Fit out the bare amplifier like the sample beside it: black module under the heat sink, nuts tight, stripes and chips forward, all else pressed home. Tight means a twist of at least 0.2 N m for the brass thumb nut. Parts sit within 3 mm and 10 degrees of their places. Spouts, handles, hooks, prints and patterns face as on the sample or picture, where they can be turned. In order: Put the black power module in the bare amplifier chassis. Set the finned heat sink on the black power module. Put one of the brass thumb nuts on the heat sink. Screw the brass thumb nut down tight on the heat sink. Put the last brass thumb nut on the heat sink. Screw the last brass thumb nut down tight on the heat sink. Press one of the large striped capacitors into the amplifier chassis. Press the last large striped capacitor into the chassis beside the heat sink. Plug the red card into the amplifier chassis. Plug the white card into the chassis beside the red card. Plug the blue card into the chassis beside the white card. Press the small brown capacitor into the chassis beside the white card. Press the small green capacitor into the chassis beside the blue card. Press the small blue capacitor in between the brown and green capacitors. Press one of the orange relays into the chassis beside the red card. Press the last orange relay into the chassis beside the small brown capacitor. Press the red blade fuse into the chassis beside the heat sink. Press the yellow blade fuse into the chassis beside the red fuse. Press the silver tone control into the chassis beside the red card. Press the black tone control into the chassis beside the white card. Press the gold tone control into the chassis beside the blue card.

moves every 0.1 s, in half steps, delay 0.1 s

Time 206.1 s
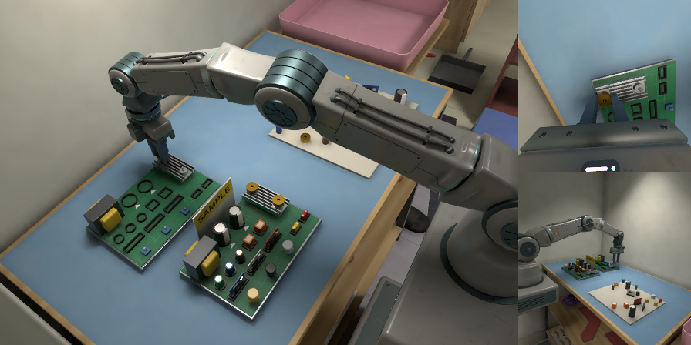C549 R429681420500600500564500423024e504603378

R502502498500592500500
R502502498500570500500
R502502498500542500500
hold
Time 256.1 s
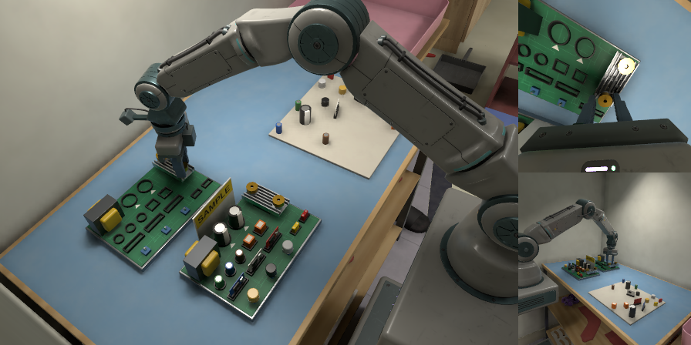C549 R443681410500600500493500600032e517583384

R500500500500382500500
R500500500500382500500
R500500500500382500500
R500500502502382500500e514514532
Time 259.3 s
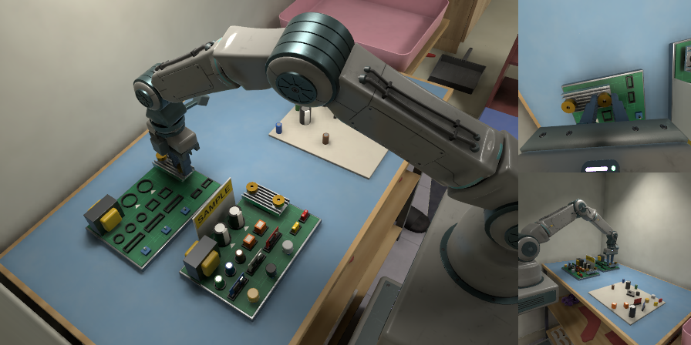C549 R443681410500600500567500426024e510583368

R503504495500596500500
R503504495500574498500
R503504495500542498500
hold
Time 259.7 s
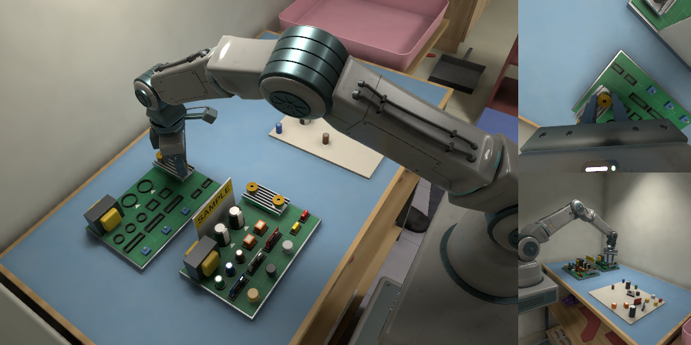C549 R443681410500600501511501401024e507585363

hold
hold
R500500500500500500500
hold
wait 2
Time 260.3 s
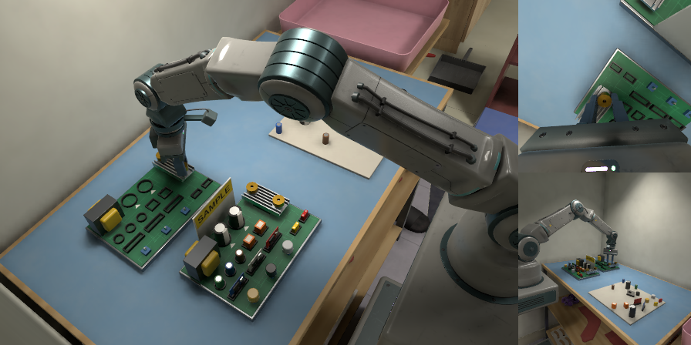C549 R443681410499600501508501400024e507585362

R501502496498472498510
R503504493498442498507
R503502495500412500500
R502500500500396500500
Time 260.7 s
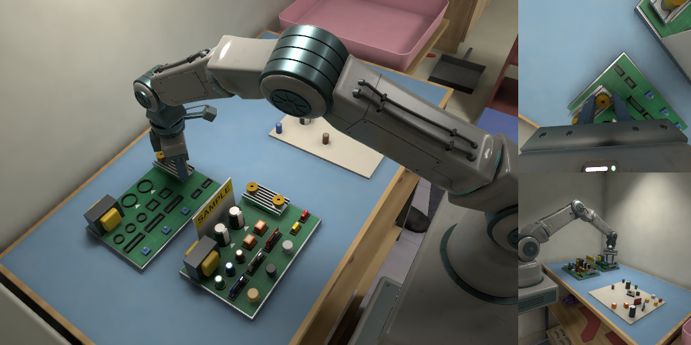C549 R443682409500600500533500406032e508585363

R500498498500386500500
R500500500500384500500
R500498500498384500500
R500500502498386500500
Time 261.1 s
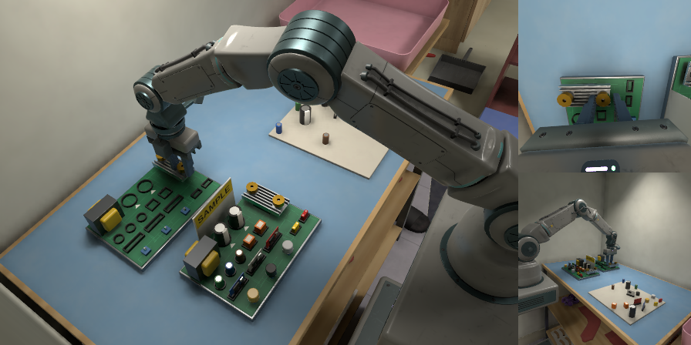C549 R443682409500600501590500457031e510583368

R498500502500386500500
R500500500500386500500
R500498500500386500500
R500498502500386500500
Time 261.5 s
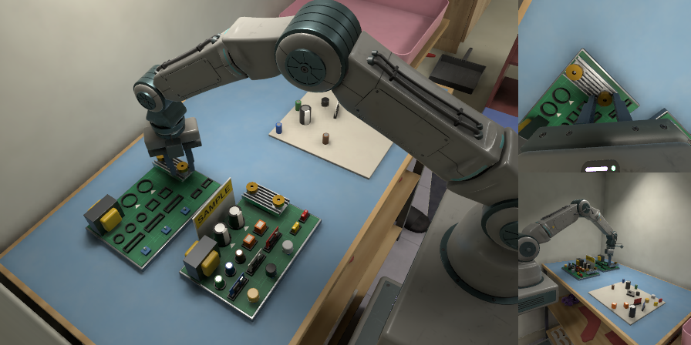C549 R443682409500600500594500535031e513582374

R500500502500384500500
R500500500500384500500
R500500500500386500500
R500500500500386500500
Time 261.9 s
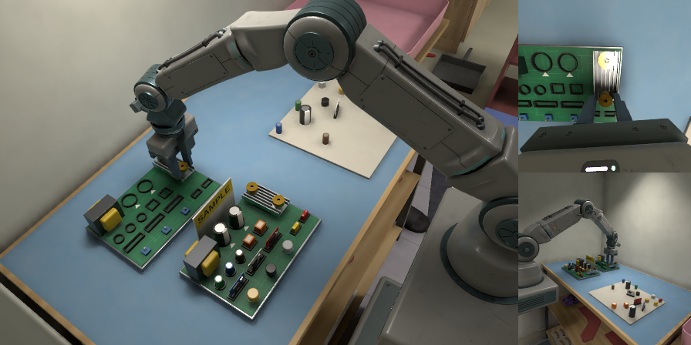C549 R443682409500600500539500592031e516582380

R500500502500386500500
R500498502500384500500
R500498500500384500500
R500500500500386500500
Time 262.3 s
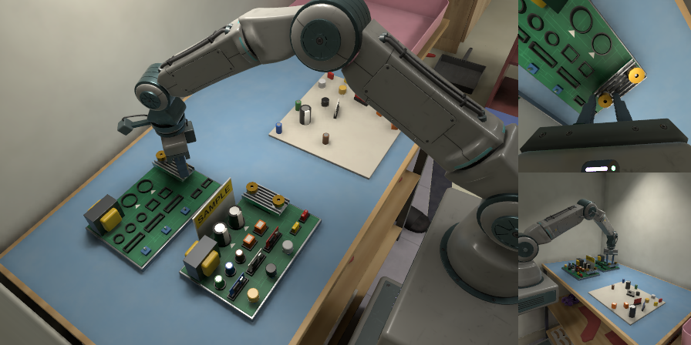C549 R443682409500600500461500592031e518584386

R500502500500386500500
R500500502500386500500
R500498500500384500500e514514532
R500500502502386500500
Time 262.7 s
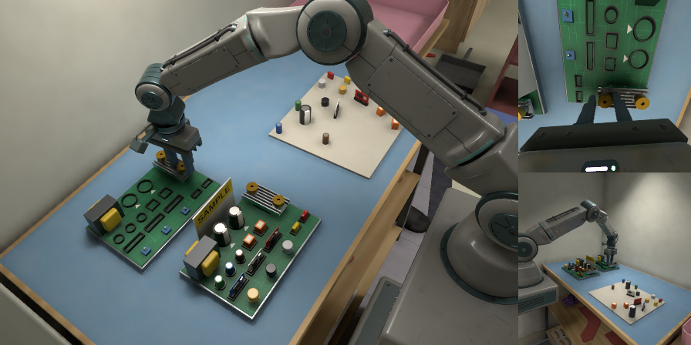C549 R443682409500600500407500536031e521586391

R500500500502386500500
R500500500500388500500
R502500500500404500500
R500500502500432500490
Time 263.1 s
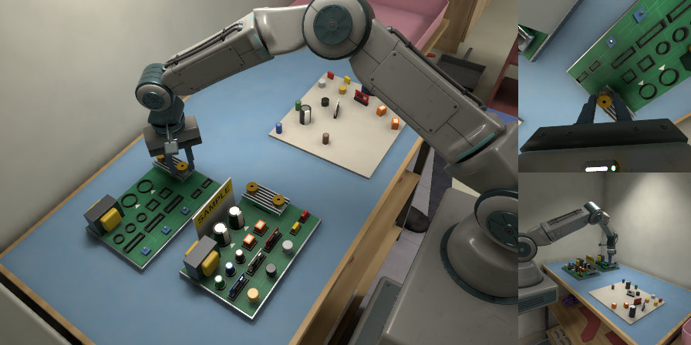C549 R443682409500600500409500459031e523588397

R500498498500486500500
R500500500500540500500
R500500500500582500500
R500500500500606500495
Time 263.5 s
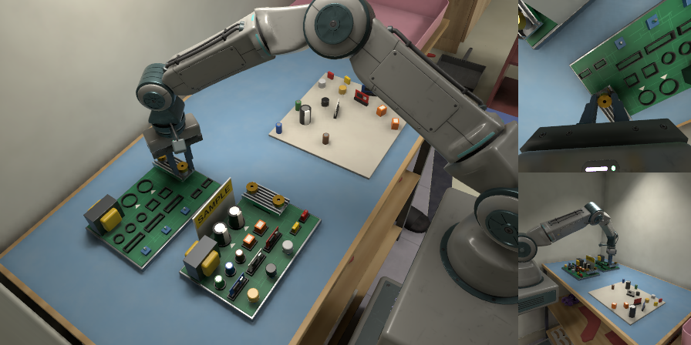C549 R443682409500600500409500459025e523589398

R500500498500616500500
R500500498500616500500
R500500498500616500500
R502500498500616500500
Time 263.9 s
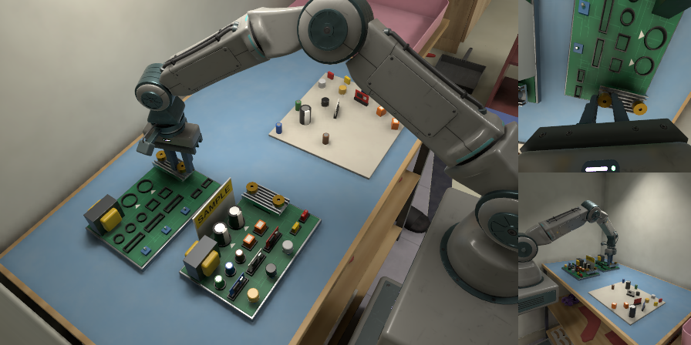C549 R443682410500600500407500536025e521586393

R502500498500616500500
R502500498500616500500e492492479
R502500498500616500500
R502500498500616500500
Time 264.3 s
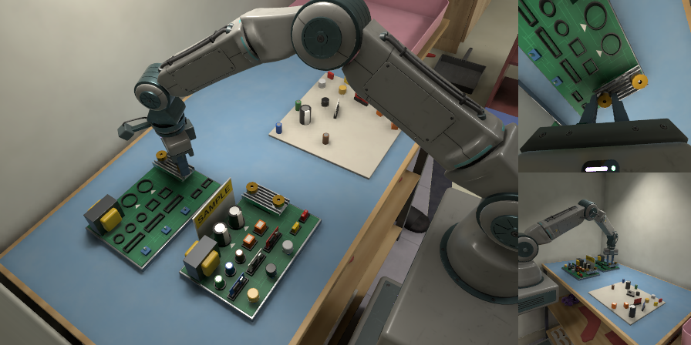C549 R443682410500600500463500593025e519584387

R502500498500616500500
R501502496500616500500
R501502496500616500500
R501502496500616500500
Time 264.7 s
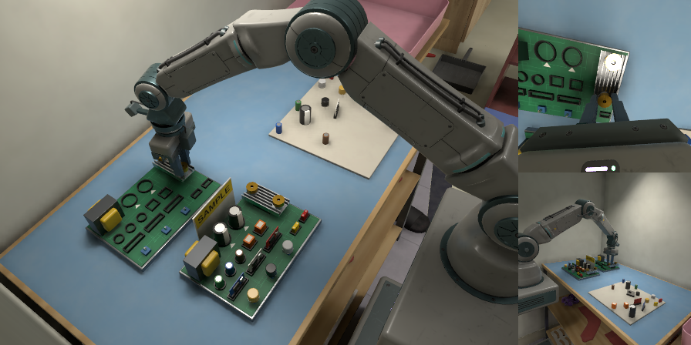C549 R443682410500600500542500591025e516583382

R501502496500616500500
R501502496500616500500
R501502496500616500500
R501502494498614500500
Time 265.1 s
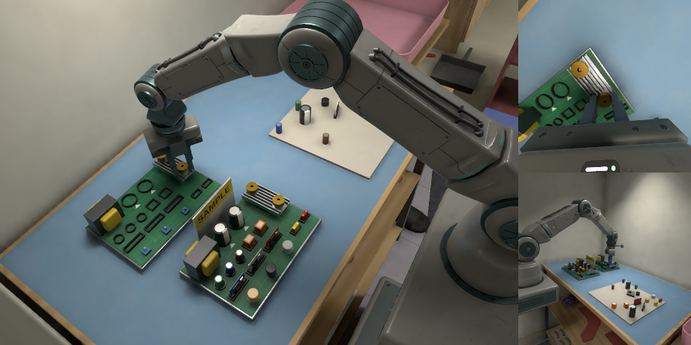C549 R443682410500600501595500532025e514582376

R501502494498614500500
R501502494498616500500
R501502494500616500500
R501504494500612498500
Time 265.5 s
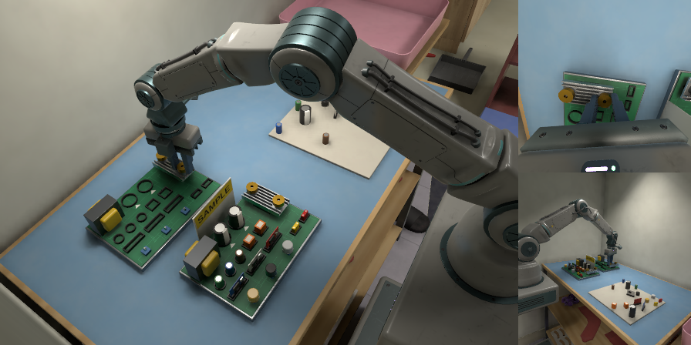C549 R443682410500600500588501453025e511583370

R501504494500596500500
R501504494498574500500
R501504494498542500500
hold
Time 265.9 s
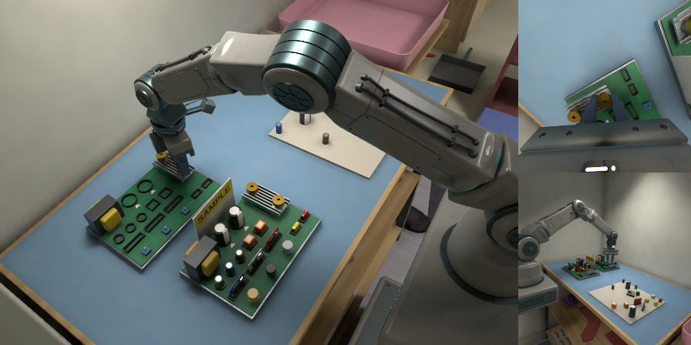C549 R443681410499600501545501411025e508584365

hold
hold
R500500500500500500500
hold
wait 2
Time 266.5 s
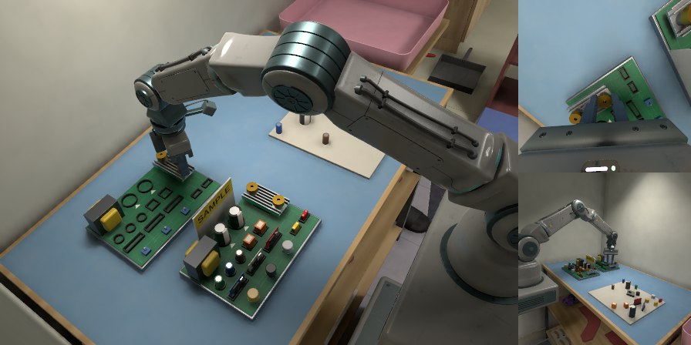C549 R443681410499600501542501409025e508584364

R500500500500500500500
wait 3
R501502496500476498510
R501502494500452498507
R502502498500430500500
R500500500498418500500
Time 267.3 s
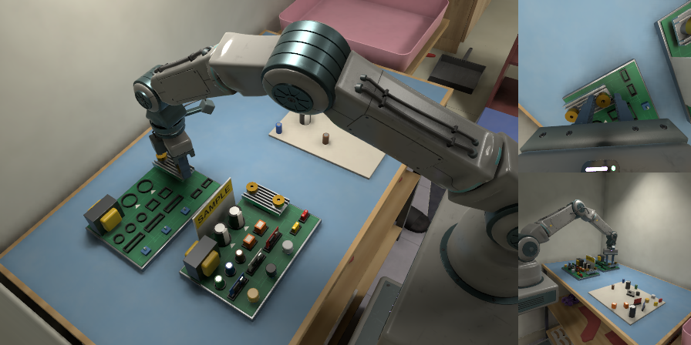C549 R443682409500600500555500417032e508584365

R500500500498410500500
R500500500500408500500
R500498500500408500500
R500498500500412500500
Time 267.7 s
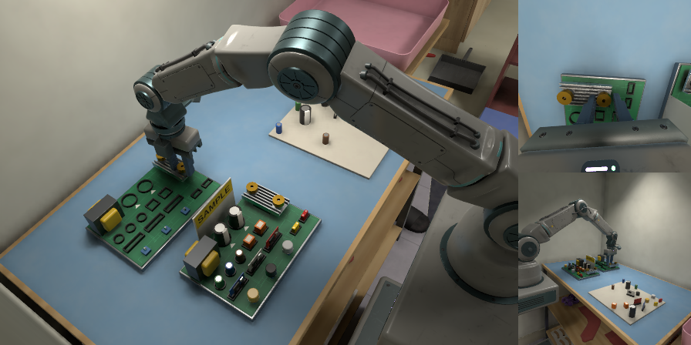C549 R443682409500600500593500463032e511583370

R500500502500426500500
R500500502500444500500
R500500500500468500500
hold
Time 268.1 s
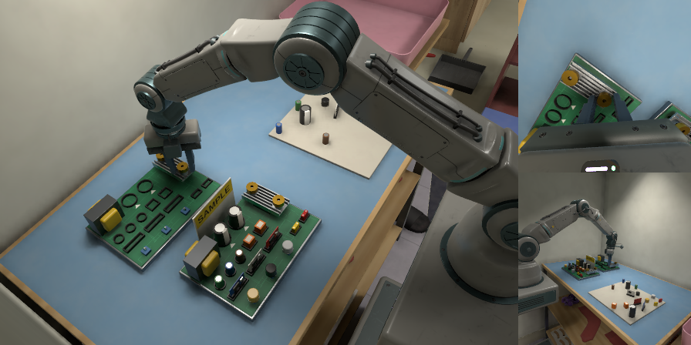C549 R443682410500600500599500515032e512583373

R502500500500498500500
R500498500500500500468
hold
R500500500
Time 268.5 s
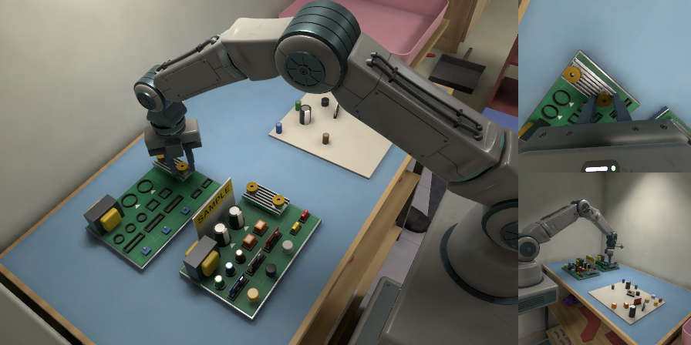C549 R443682409500600500598500521024e513582374

hold
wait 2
R500500500500520500500
R500500500500544500500
R500500500500566500500
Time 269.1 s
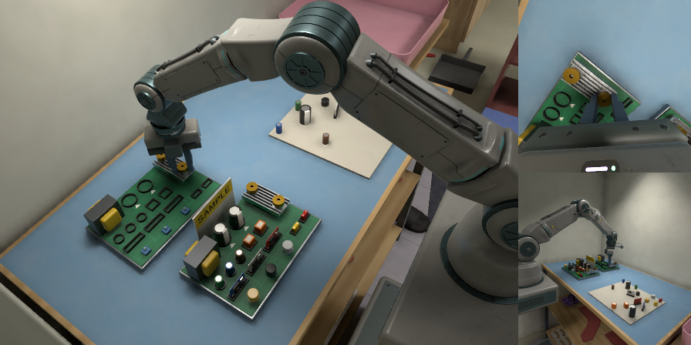C549 R443682409500600500599500512024e512583373

R500500500500576500500
R502500500500574500500
R502500500500566500500
R502500500500552500500
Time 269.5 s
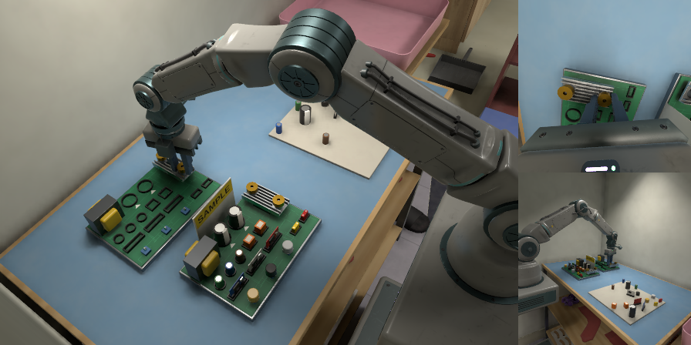C549 R443682410500600500593500463024e511583370

R502500500500540500500
R504500499500530500500
R504500499500522500500
R504500499500514500500
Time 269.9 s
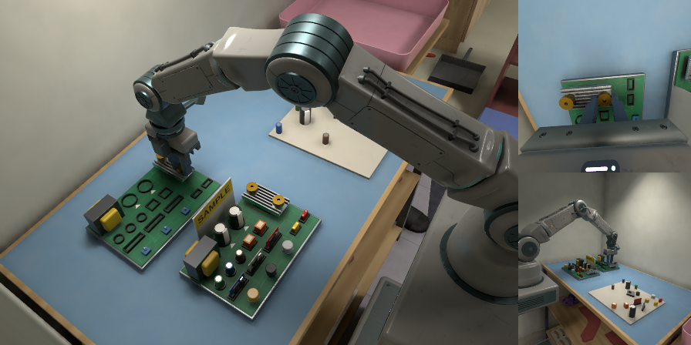C549 R443682410500600500580500440024e510584368

hold
hold
R500500500500500500500
hold
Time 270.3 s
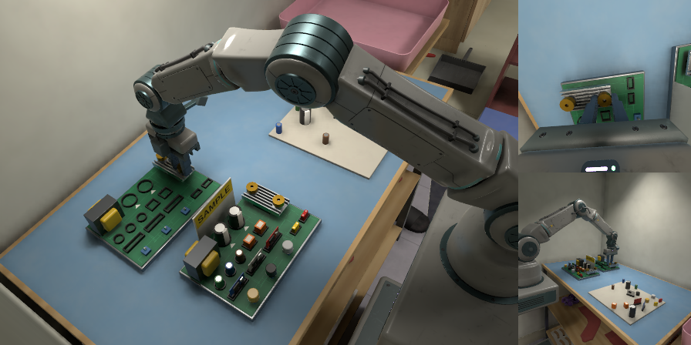C549 R443682410499600500578501437024e509584367

hold
hold
R502500500500500500510
R502500500500500500508
hold
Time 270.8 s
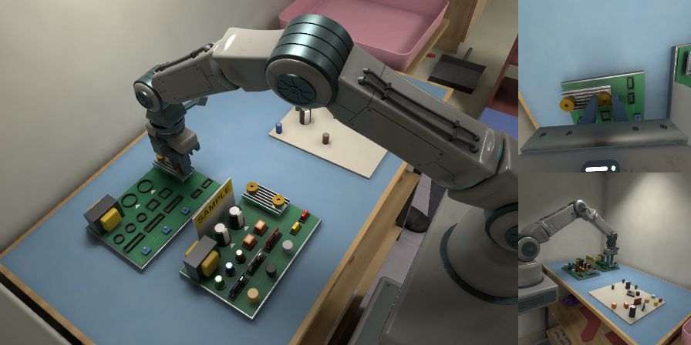C549 R443682410499600500578500437033e509584367

hold
R500498500
R502488500
R504476499
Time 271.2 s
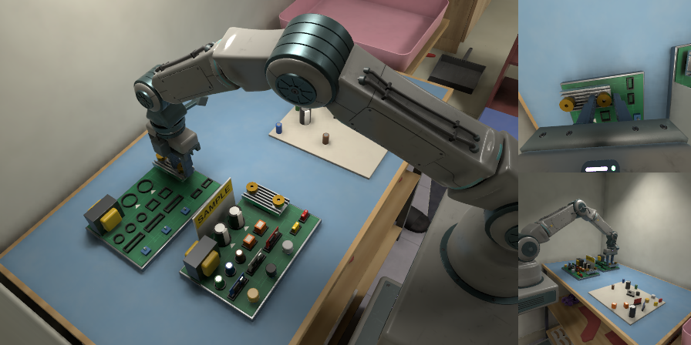C549 R443682410499600500578500437032e510583367

R524466508500490498500
R546462520500478498500
R576466535502468500500
R594470545502458500500
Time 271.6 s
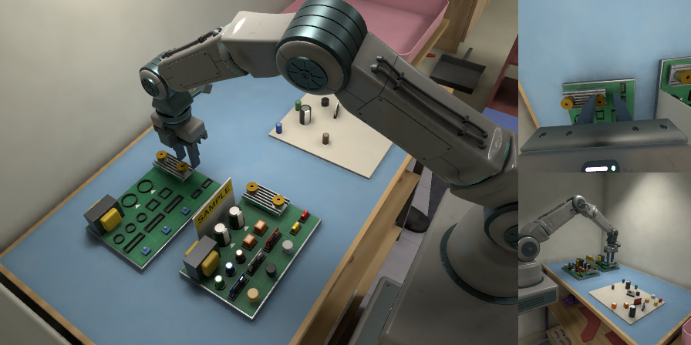C549 R449675412500600500584500445032e513578368

R605478547502452498500
R607482549502452498509
R607486547502452500500
R607488547502452500500
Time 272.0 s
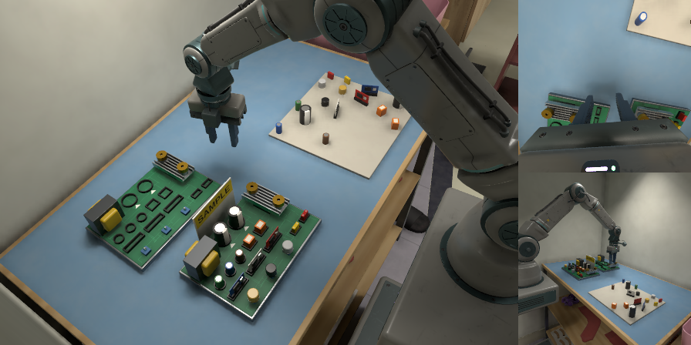C549 R471671421500600502597500475041e525566372

R607490549502452500500
R607492549502452498500
R607494549502450500500
R607496549502450500500
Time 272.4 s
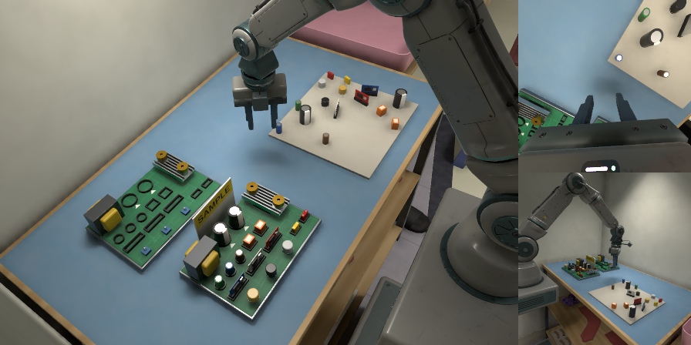C549 R493669430499600504600500509041e539558377

R607498549502452500500
R607498549502452500500
R607500549502450500500
R607500549502450500500
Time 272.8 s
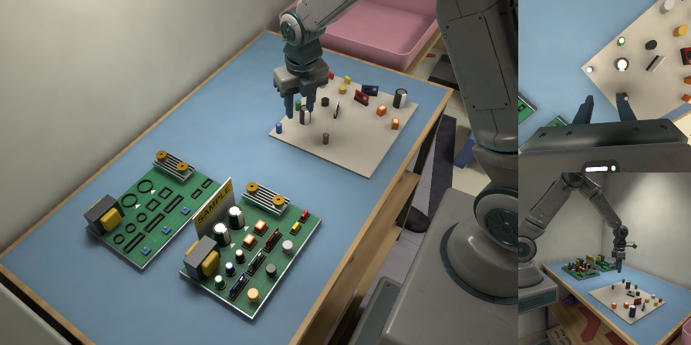C549 R514669440498600505591500542041e552553382

R605502549502452500500
R607502547500452500500
R607504549500450502500
R607506549502450502500
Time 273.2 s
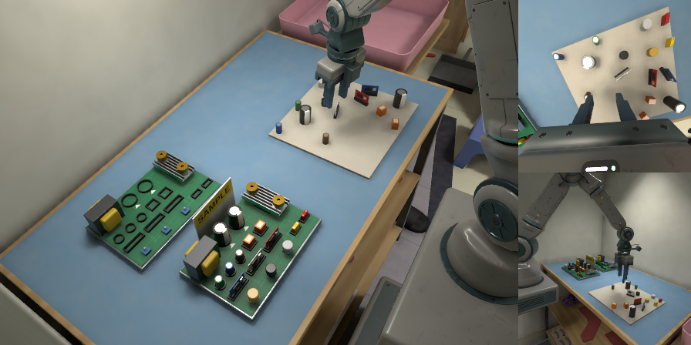C549 R536669449496600504571500570041e565551388

R607508547502452502500
R606510545500452502500
R607512547500452502500
R605514547502452502500
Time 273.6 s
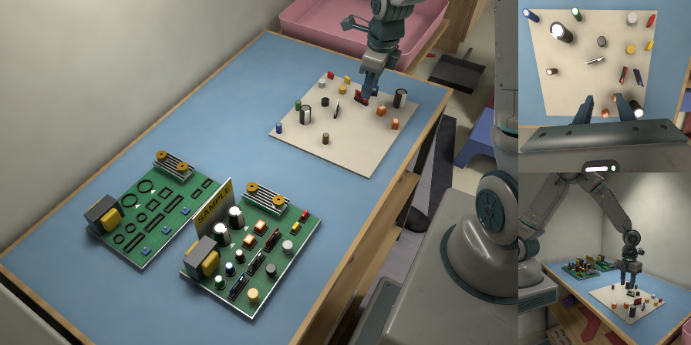C549 R558671458493600503544500590041e578552394

R593516541502456500500
R578520534500464500500
R553524525500476500500
R529526515500486500500
